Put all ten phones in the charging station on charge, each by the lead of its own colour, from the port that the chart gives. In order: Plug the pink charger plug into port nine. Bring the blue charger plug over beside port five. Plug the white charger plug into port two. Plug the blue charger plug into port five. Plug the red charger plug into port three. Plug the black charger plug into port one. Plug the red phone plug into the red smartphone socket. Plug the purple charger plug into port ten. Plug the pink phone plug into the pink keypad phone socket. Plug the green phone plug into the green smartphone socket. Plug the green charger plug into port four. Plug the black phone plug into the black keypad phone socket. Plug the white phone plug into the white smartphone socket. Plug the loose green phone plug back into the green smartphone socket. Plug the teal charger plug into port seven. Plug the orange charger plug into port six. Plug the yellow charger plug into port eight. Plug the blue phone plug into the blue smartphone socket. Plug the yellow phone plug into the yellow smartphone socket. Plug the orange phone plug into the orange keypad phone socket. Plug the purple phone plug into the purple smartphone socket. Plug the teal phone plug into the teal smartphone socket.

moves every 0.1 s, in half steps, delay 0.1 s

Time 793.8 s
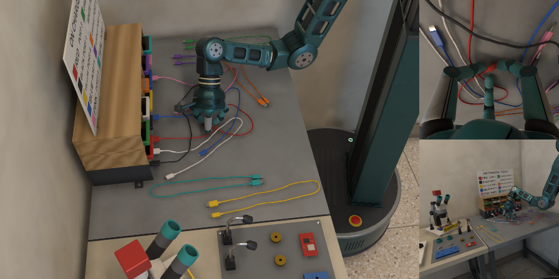C552 R484766469494600506505495600027t500480652i522513652m483510652e549726501

R502506501499500498500
hold
hold
Ri500500501
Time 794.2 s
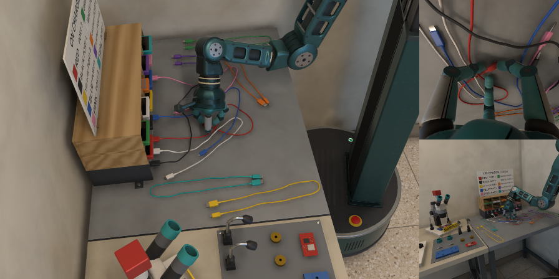C552 R484766469494600505505495600027t500480652i522513652m483510652e549726501

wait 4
R502508499499500496500
R502510501498500493500
hold
hold
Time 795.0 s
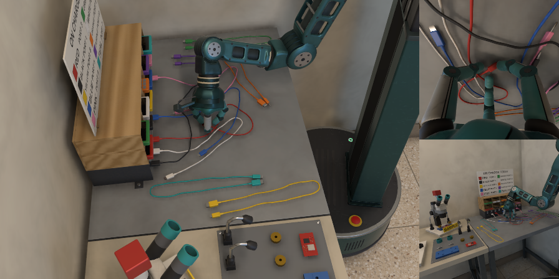C552 R484766469496600504505496600026t500480652i522513652m483510652e548726501

hold
hold
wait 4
Rt500506501m505497500
hold
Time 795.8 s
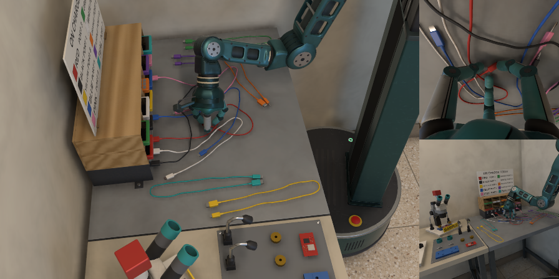C552 R484766469496600504505496600025t500481653i522513652m484509652e548726501

Rt500506501
Rt500507499m505497500
Rm505497500
Rt500506499m506497499
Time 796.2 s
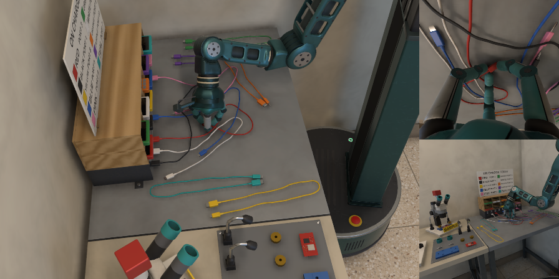C552 R484766469496600504505496600016t500489653i522513652m490506652e548726501

Rt500508498m505497499
Rt500511497m508496497
Rt500512495m509495496
R502510501t500513493m510494494
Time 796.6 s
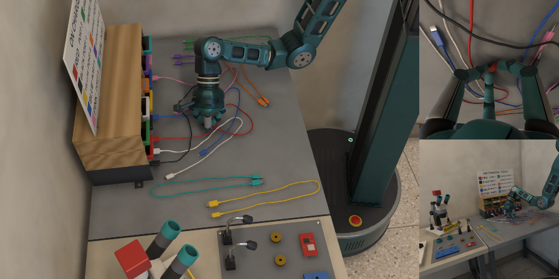C552 R484766469496600504505496600014t500491654i523513652m491505653e548726501

Rt500513492
hold
R502508501
R502502501502500501500
